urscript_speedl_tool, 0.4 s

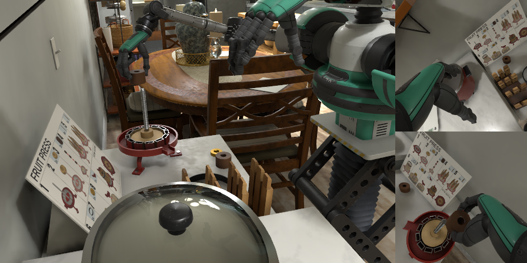R -210 284 1093, 10 98 -15, -82 0 -57, 45, tips 15 17 124, 25 77 125, 6 78 125, -10 43 56, -22 42 51. L 114 137 571, 0 100 0, 97 0 23, 96, tips 15 12 123, 21 -106 124, 4 -106 125, -13 -107 122, -28 -104 102. Base. Camera 591, -1 42 91, 100 3 0

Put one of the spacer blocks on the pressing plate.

speedl(in_tool([0.066, 0.000, 0.027, 0.02, -0.01, 0.00]), a=5) # right
rq_move(175) # right
set_thumb([0.000, 0.000, 0.000]) # right
set_index([0.000, 0.000, 0.000]) # right
set_middle([0.000, 0.000, 0.000]) # right
set_ring([0.000, 0.000, 0.000]) # right
set_little([0.000, 0.000, 0.000]) # right
speedl(in_tool([0.000, 0.000, 0.000, 0.00, 0.00, 0.00]), a=5) # left
rq_move(0) # left
set_thumb([0.000, 0.000, 0.000]) # left
set_index([0.000, 0.000, 0.000]) # left
set_middle([0.000, 0.000, 0.000]) # left
set_ring([0.000, 0.000, 0.000]) # left
set_little([0.000, 0.000, 0.000]) # left
set_base([0.000, 0.000, 0.000])
